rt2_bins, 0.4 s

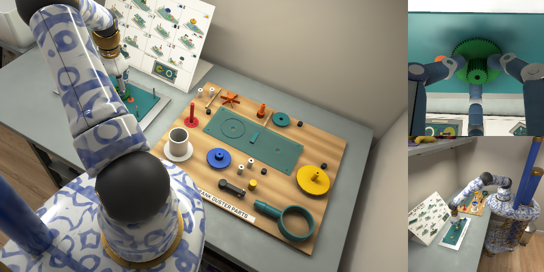R 444 390 41, 1 -1 -100, 48 88 0, 32, tips 0 -24 147, 21 12 147, -21 12 146. Base. Camera -103 -179 785, 56 24 -79, 48 -87 7

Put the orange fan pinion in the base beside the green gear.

0 128 128 130 128 128 128 174 128 123 128 132 130 128 123 131 128 128 128 128
